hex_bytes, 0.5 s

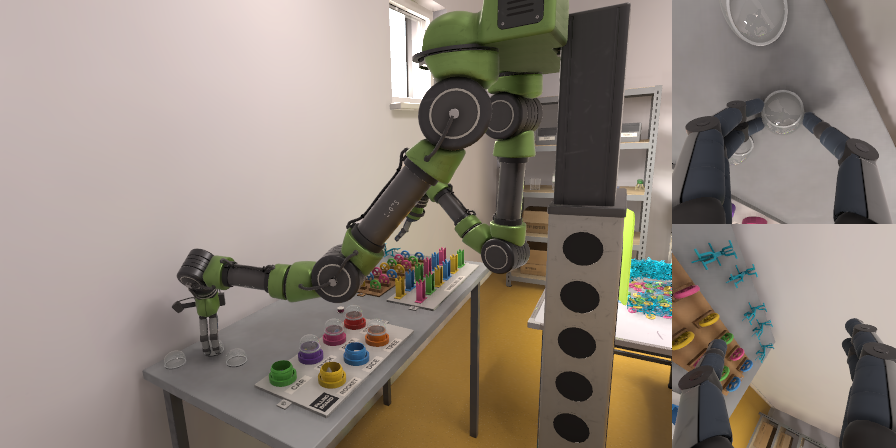R 182 308 1463, -56 43 71, -27 -90 34, 126, tips 0 -75 146, 12 74 147, -12 74 147. L -350 505 973, 0 100 0, -18 0 98, 40, tips 0 28 145, 12 -30 147, -12 -28 147. Base. Camera 532, -1 21 98, 100 6 0

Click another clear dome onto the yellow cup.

8008008008008008000008008008008008008008008008005D364D510800800800CE48007F47FD8008177FE8008167FC800800800
